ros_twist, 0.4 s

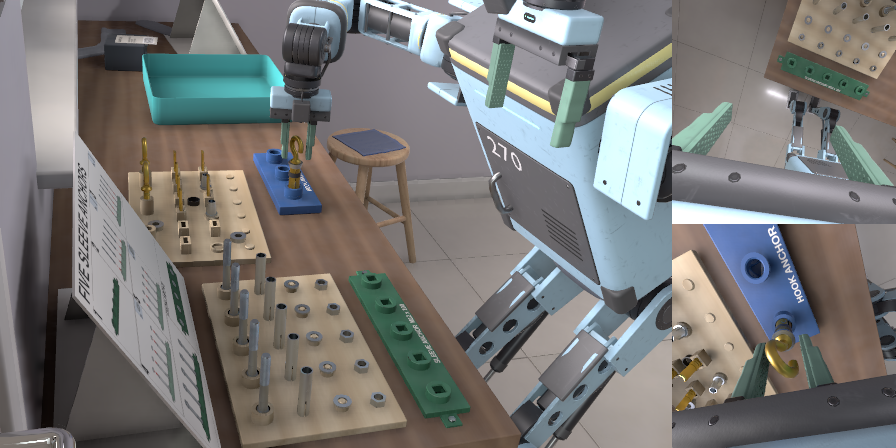R 374 -340 115, 0 -1 -100, -94 34 0, 34. L 368 278 419, 0 0 -100, 0 -100 0, 110. Base. Camera 907 907 689, -40 -79 -47, -91 41 9

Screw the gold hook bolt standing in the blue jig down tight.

right_twist: {linear: {x: 0.001, y: 0.000, z: -0.002}, angular: {x: 0.01, y: -0.01, z: -2.12}}
right_gripper: {position: 0.000}
left_twist: {linear: {x: 0.000, y: 0.000, z: 0.000}, angular: {x: 0.00, y: 0.00, z: 0.00}}
left_gripper: {position: 0.110}
cmd_vel: {linear: {x: 0.000, y: 0.000}, angular: {z: 0.000}}
